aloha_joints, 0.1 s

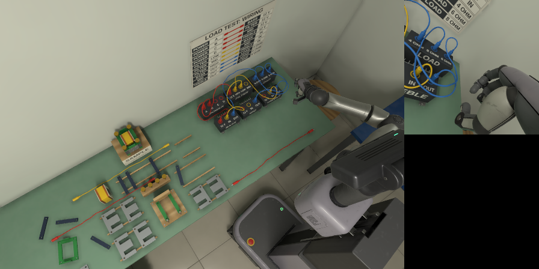R joints 132 102 39 121 32 63 -105, 453 -412 152, 21 -9 -97, 77 -60 22, 10, tips 14 23 90, 15 56 92, 6 37 62, -9 34 55. Torso joints 796. Base. Camera 224 442 1329, 28 -28 -92, -68 -73 1
[2.307, 1.780, 0.687, 2.118, 0.558, 1.105, -1.835, 0.13, 0.014, 0.023, 0.090, 0.015, 0.056, 0.092, 0.006, 0.037, 0.062, -0.009, 0.034, 0.055, 0.796, 0.000, 0.000, 0.000]

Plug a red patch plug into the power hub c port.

[2.229, 1.819, 0.694, 2.248, 0.447, 1.233, -1.948, 0.13, 0.014, 0.024, 0.090, 0.015, 0.056, 0.092, 0.006, 0.037, 0.063, -0.009, 0.034, 0.055, 0.796, 0.000, 0.000, 0.000]
